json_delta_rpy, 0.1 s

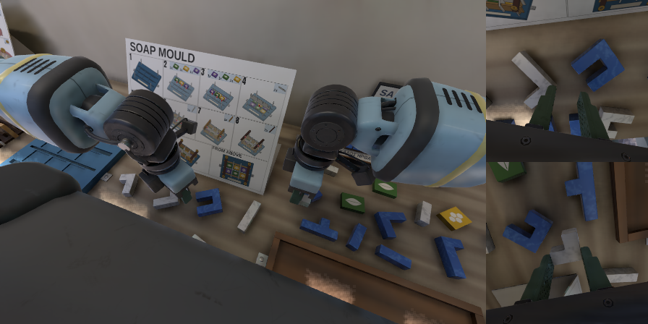R 419 -11 933, 0 0 -100, -100 1 0, 38. L 321 235 928, 1 -1 -100, -33 -94 1, 30. Base. Head 21 53. Camera 173 27 1326, 56 21 -80, 36 -93 0

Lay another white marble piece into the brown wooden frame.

{"right": {"grip": 0.26}, "base": {"forward": -6.7, "left": -11.1, "turn_left": -0.1}}
